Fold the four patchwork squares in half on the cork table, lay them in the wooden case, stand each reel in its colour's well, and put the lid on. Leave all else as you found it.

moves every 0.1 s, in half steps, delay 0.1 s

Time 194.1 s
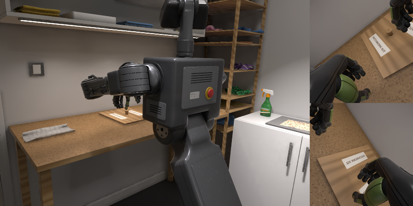C512 R480579614500600500404500529031t515524624i521570625m504570625r488570622l472572609e560561569 L457579573500600500571500430031t515476624i521430626m504430626r487430622l472428609e435538489

B501567500
B501566500
B501563500
B501561500
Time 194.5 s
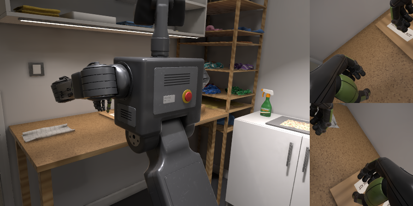C512 R458579594500600500404500529031t515524624i521570625m504570625r488570622l472572609e537561550 L434579554500600500571500430031t515476624i521430626m504430626r487430622l472428609e412538470

B501557500
B501553499
B501549499
B500545500
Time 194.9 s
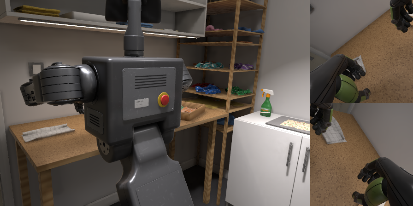C512 R438579578500600500404500529031t515524624i521570625m504570625r488570622l472572609e518561533 L414579538500600500571500430031t515476624i521430626m504430626r487430622l472428609e393538454

B500540500
B500535500
B501530500
B501525500
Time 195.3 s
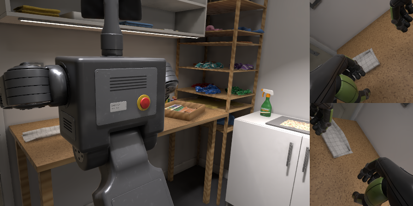C512 R424578566500600500404500529031t515524624i521570625m504570625r488570622l472572609e504561521 L400579526500600500571500430031t515476624i521430626m504430626r487430622l472428609e379538442

B500519500
B500513500
B500508500
hold
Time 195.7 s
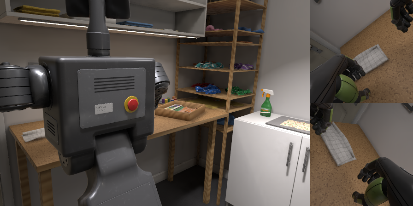C512 R417579561500600500404500529031t515524624i521570625m504570625r488570622l472572609e497561516 L393579520500600500571500430031t515476624i521430626m504430626r487430622l472428609e372538436

hold
hold
hold
hold
